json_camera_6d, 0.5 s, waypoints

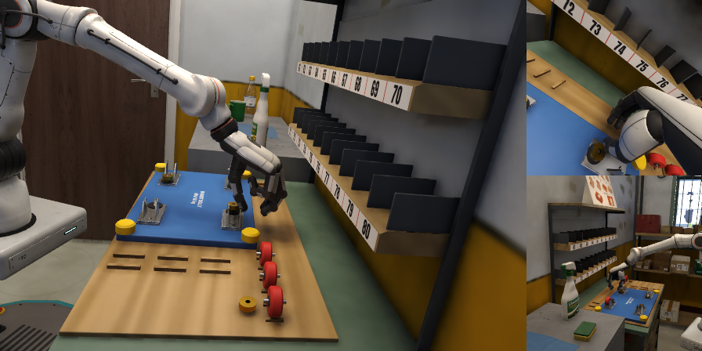R -24 73 917, -9 95 31, 99 6 11, 30, tips 23 43 176, 34 95 178, 9 94 178, -14 57 94, -30 55 85. Base. Camera 423, 12 -94 -31
{"arm": {"position": [-0.024, 0.073, 0.917], "rotation": [-0.082, -0.322, 0.943, 0.993, 0.058, 0.106], "gripper": 0.030, "thumb": [0.023, 0.043, 0.176], "index": [0.034, 0.095, 0.178], "middle": [0.009, 0.094, 0.178], "ring": [-0.014, 0.057, 0.094], "little": [-0.030, 0.055, 0.085]}, "base": [0.000, 0.000, 0.000]}

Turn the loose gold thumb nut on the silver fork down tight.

{"arm": {"position": [-0.058, 0.061, 0.940], "rotation": [-0.082, -0.321, 0.944, 0.993, 0.049, 0.103], "gripper": 0.036, "thumb": [0.021, 0.037, 0.177], "index": [0.034, 0.095, 0.178], "middle": [0.009, 0.094, 0.178], "ring": [-0.014, 0.057, 0.093], "little": [-0.030, 0.055, 0.085]}, "base": [0.000, 0.000, 0.000]}
